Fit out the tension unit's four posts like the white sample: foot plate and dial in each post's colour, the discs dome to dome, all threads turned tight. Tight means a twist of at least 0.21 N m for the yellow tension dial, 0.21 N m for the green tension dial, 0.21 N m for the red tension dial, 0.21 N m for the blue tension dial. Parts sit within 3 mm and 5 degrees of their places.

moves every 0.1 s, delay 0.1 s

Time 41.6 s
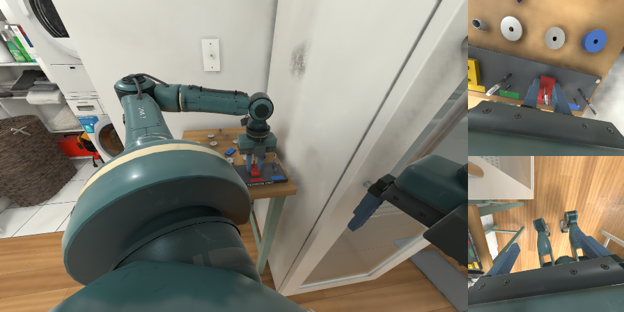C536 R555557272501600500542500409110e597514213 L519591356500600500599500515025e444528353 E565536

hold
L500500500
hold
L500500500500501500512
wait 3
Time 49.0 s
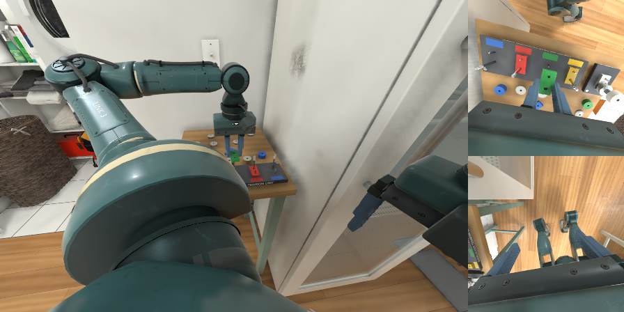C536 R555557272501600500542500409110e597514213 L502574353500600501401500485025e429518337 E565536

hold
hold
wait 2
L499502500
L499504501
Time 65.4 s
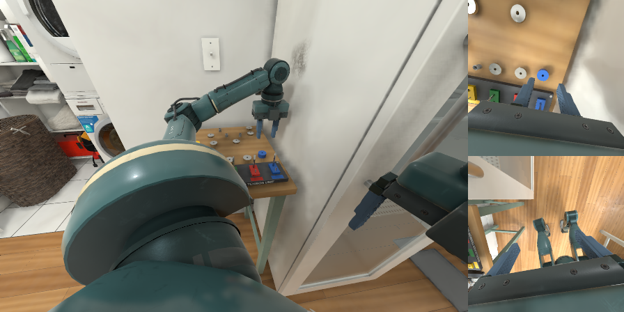C536 R551556267501600500542500409110e594514207 L528574380499600506599501514045e462547357 E565536

L490510552503500500500
L491510552504500501500e512501502
L491510552504500501500e515501502
L491511552e519501502
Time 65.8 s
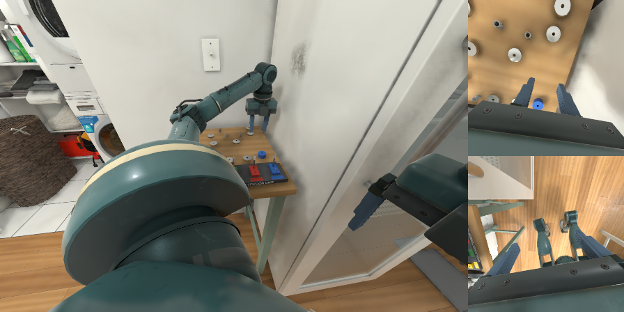C536 R555556272501600500542500409110e597514213 L527578407498600509599501514045e468549363 E565536

L491515550503500500500
L492518545
L494519532
L497518519
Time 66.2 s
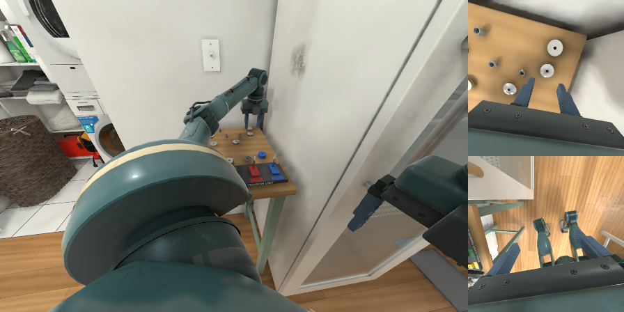C536 R555557272501600500542500409110e597514213 L523585427498599511599501514045e478550364 E565536

L499512508
hold
hold
hold
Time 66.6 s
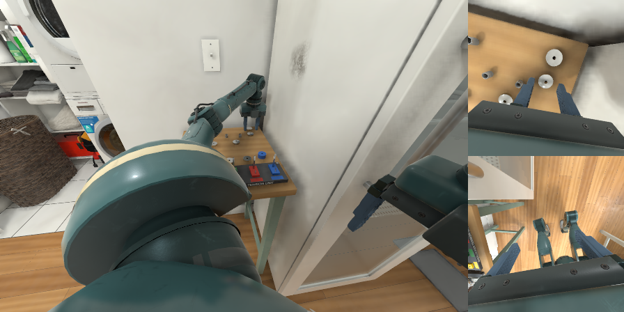C536 R555557272501600500542500409110e597514213 L523589430497599512599501514045e481550364 E565536

hold
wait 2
L500507501
L500513501
L501516501
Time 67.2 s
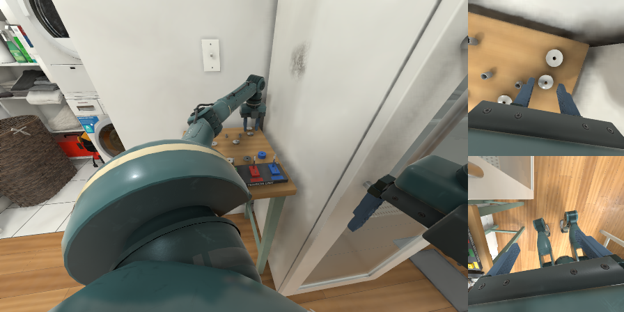C536 R555557272501600500542500409110e597514213 L523591430497599513599501514045e480551364 E565536

L500513500
L500508500
hold
hold
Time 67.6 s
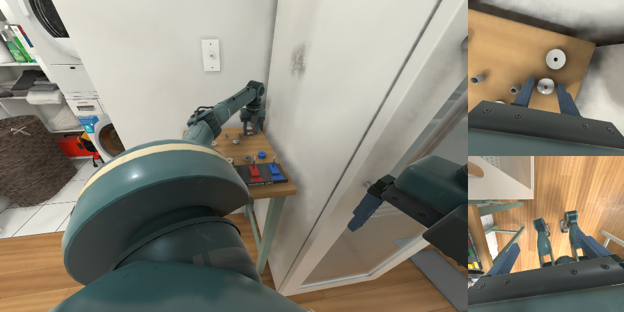C536 R555557272501600500542500409110e597514213 L523595430497599513599501514045e480553363 E565536

L501500500500500500492
hold
L500500500500500500492
L499500500500500500492
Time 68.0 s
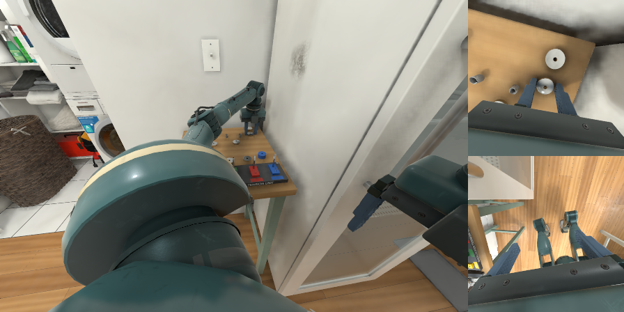C536 R555557272501600500542500409110e597514213 L523595430497599513599501514034e480553363 E565536

L499500500500500500492
hold
L500500500500500500492
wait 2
L501490498
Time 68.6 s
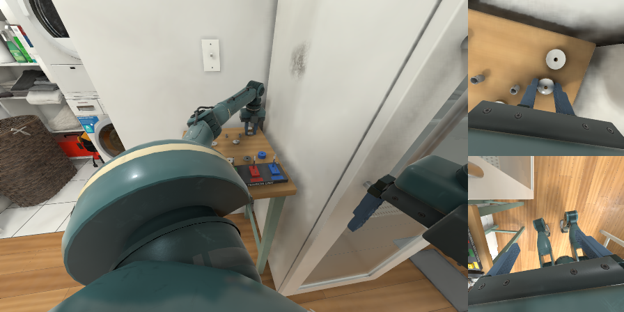C536 R555557272501600500542500409110e597514213 L523595430497599513599501514032e480553363 E565536

L502480493
L504474481
L506474467
L508478456
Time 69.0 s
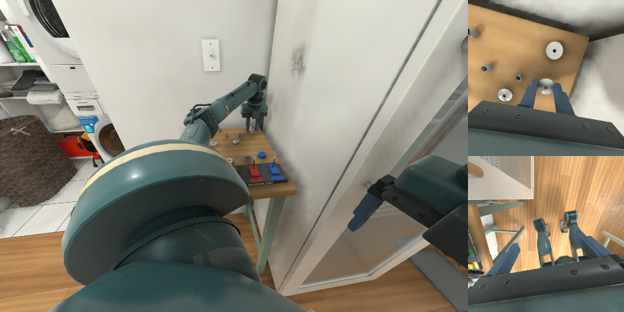C536 R555557272501600500542500409110e597514213 L524587425498599513599501514032e477551363 E565536

L509482449
L510485447
L510486447
L510487446
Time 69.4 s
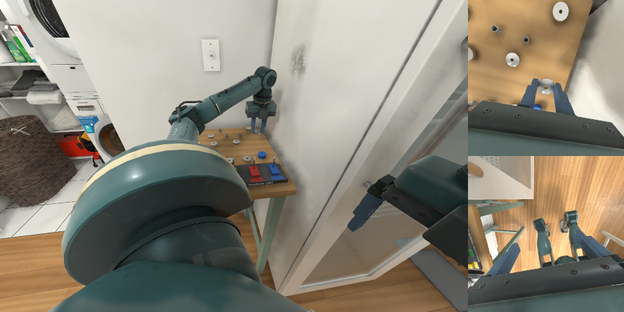C536 R555557272500600500542499409110e597514213 L528580404498599514599500514032e467549362 E565536

L510488446
L510487447
L511488447e503499501
L511491446e508499502
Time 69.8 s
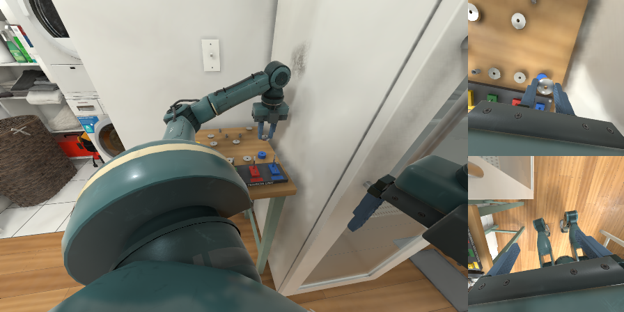C536 R555557272500600500542499409110e597514213 L532574382498599513599500514032e464548362 E565536

L510494448e510500502
L509499458e511500502
L507503470
L504504484
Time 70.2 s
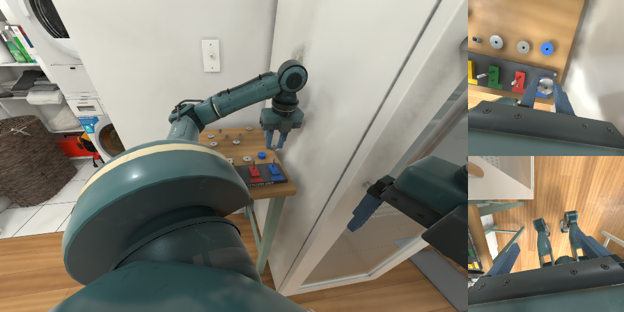C536 R555557272501600500542499409110e597514213 L536573363498599513599500514032e468548363 E565536

L501502494
L500500499
hold
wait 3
L500503500
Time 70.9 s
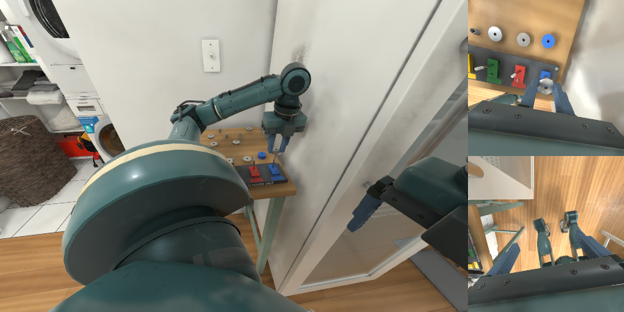C536 R555557272501600500542500409110e597515213 L536574360498599512599500514032e469549363 E565536

L500505500
L500505500
L500504500
L500504500
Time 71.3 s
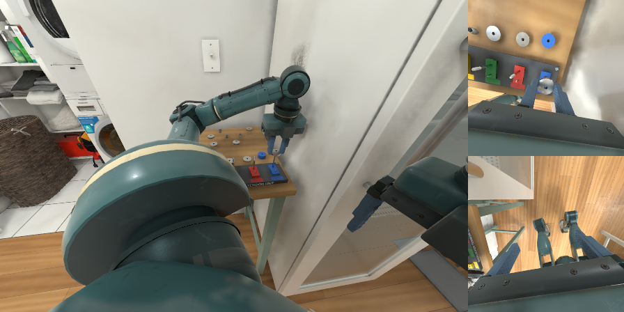C536 R555557272501600500542500409110e597515213 L537575360498599512599500514032e468549363 E565536

L500504500
L500504500
L500504500
hold
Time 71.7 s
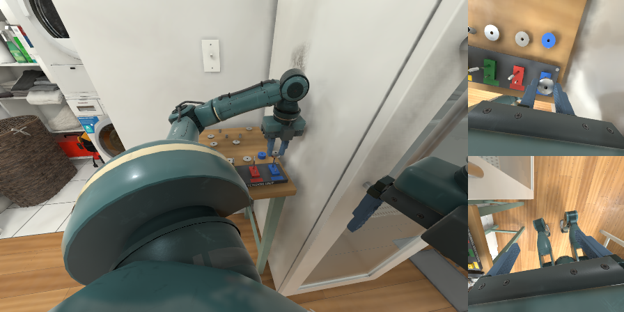C536 R555557272501600500542500409110e597515213 L536577360498599512599500514032e468549362 E565536

L500501500
hold
hold
L500508500
L500516500
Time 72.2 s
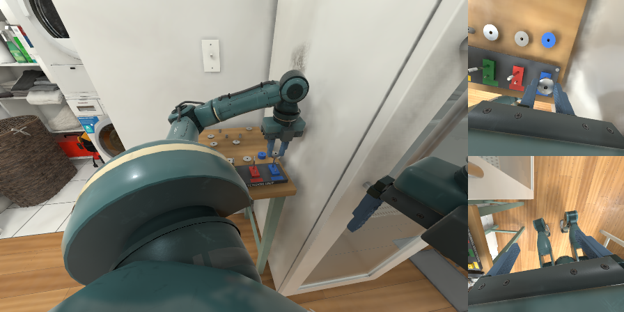C536 R555557272501600500542500409110e597515213 L537578360498599512599500514032e467549362 E565536

L500522500
L500522500
L500519499
L500515499
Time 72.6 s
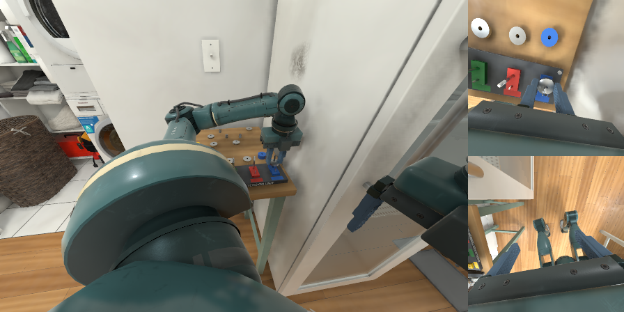C536 R555557272501600500542500409110e597515213 L536587360498599512599500514032e465549362 E565536

L500508500
hold
hold
L500500500500500500512
hold
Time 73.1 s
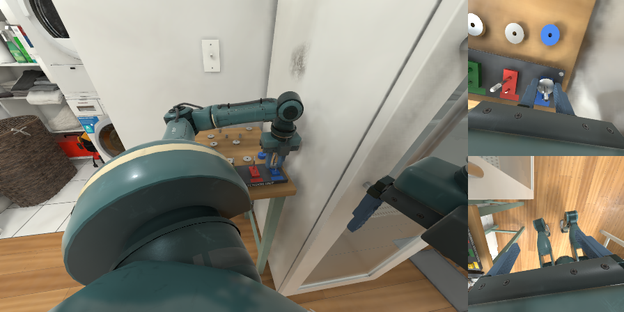C536 R555557272501600500542500409110e597515213 L536590360498599512599500514032e464549362 E565536

hold
hold
hold
hold
L500491500
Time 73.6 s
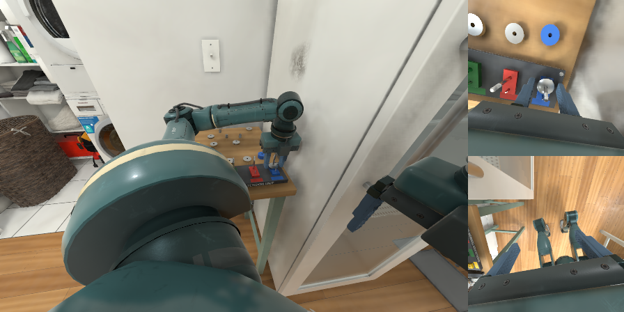C536 R555557272501600500542500409110e597515213 L536590360498599512599500514044e464549362 E565536

L500480500
L500470501
L498466502499500500500
L493471510
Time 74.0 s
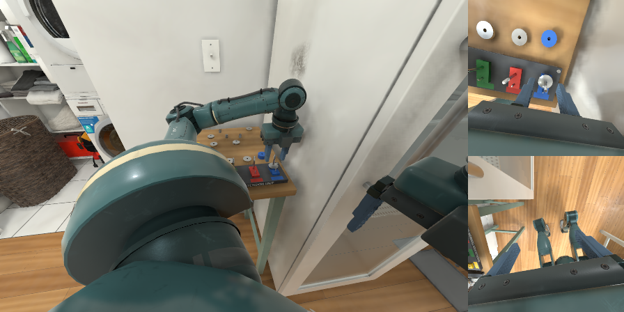C536 R555557272501600500542500409110e597515213 L536580360498599512599500514044e466549362 E565536

L487481521498500500500
L480493532498500500500
L476502538497500500500
L473508541497500500500
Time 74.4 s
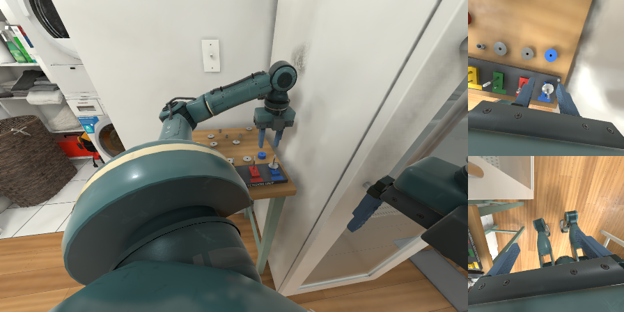C536 R555557272501600500542500409110e597515213 L530574370498600509599500514044e462546361 E565536

L473510542497500499500
L473510542497500499500
L474510542497500500500
L474511541498500500500
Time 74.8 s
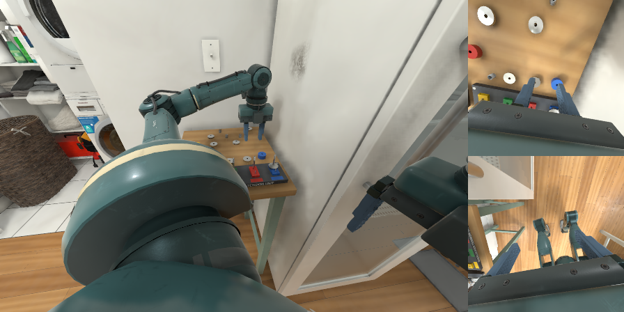C536 R555557272501600500542500409110e597515213 L519578388499600504599500514044e452541358 E565536

L475513541498500500500
L475515540
L478519536499500500500
L484520525
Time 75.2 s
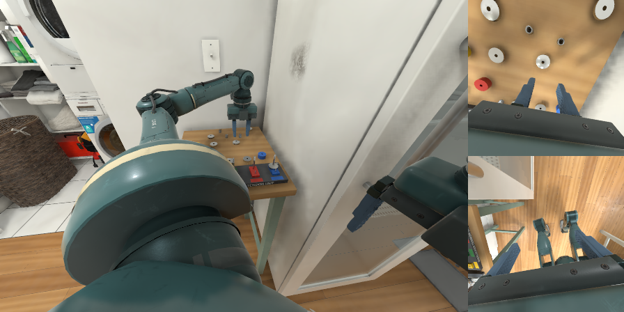C536 R555557272501600500542500409110e597515213 L508584404499600501599501514044e451540357 E565536

L491519514
L497512505
hold
hold
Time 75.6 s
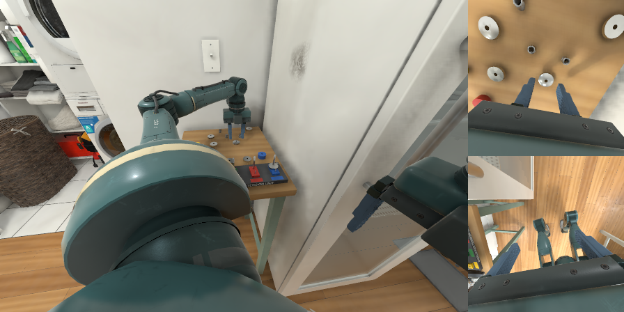C536 R555557272501600500542500409110e597515213 L505590410499600500599501514044e451540357 E565536

hold
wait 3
L500506501
L500512501
L500516500
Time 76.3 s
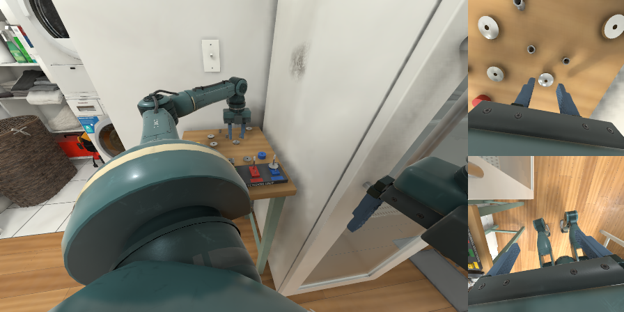C536 R555557272501600500542500409110e597515213 L505591410499600501599501514044e451540357 E565536

L500514500
L500508500
hold
hold
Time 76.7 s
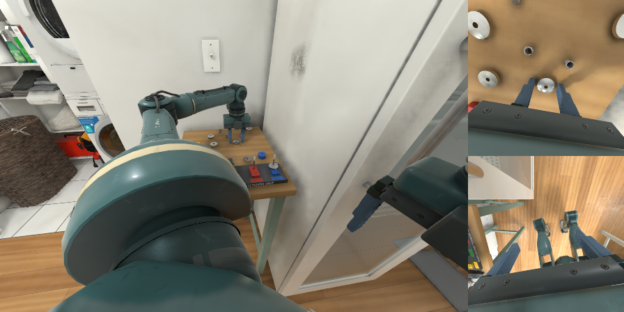C536 R555557272501600500542500409110e597515213 L505596410499600500599501514044e451540357 E565536

L500500500500500500492
hold
L500500500500500500492
hold
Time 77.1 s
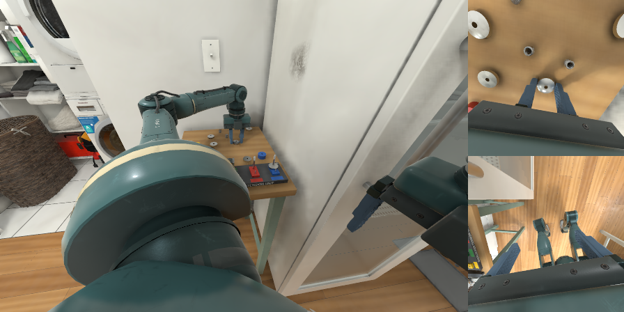C536 R555557272501600500542500409110e597515213 L505596410499600500599501514036e451540357 E565536

L500500500500500500492
hold
L500500500500500500492
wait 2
L501490499
